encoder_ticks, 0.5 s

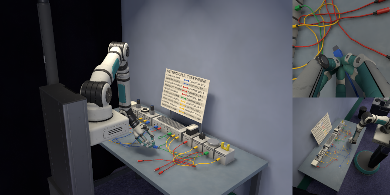R joints -38 62 112 -76 44 -9, 476 111 895, 35 -58 -73, -38 63 -68, 5, tips 0 -9 146, 11 -4 147, 8 8 145, -7 8 146, -11 -4 147. Torso joints 878. Base. Camera -479 -1040 1748, 58 74 -34, 78 -62 0
1615,2751,3318,1179,2549,1943,5,0,-9,146,11,-4,147,8,8,145,-7,8,146,-11,-4,147,878,0,0,2048

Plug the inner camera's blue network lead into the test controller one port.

1616,2739,3324,1186,2552,1933,0,0,-6,144,4,-1,143,3,5,143,-2,3,142,-4,-1,143,878,0,0,2048
